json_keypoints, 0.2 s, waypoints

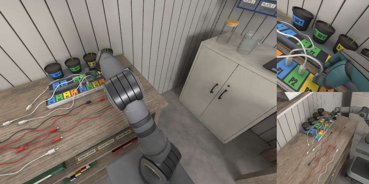R 617 71 71, 0 29 -96, 100 1 0, 5, tips 15 27 105, 13 53 105, 6 38 53. Base. Head -30 49. Camera 7 120 571, 57 -34 -75, -51 -86 0
{"arm": {"points": [618.1, 36.1, 185.2, 604.8, 71.2, 70.5, 630.2, 71.5, 70.5], "thumb": [15.2, 27.5, 104.6], "index": [13.0, 52.9, 105.2], "middle": [5.7, 38.0, 53.1]}, "base": [0.0, 0.0, 0.000], "head": [-0.532, 0.849]}

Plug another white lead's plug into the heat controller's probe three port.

{"arm": {"points": [618.3, 42.1, 191.1, 601.5, 71.1, 74.8, 633.8, 71.4, 74.7], "thumb": [13.2, 22.5, 104.6], "index": [13.0, 56.9, 105.2], "middle": [5.7, 38.0, 57.1]}, "base": [0.0, -0.1, 0.000]}
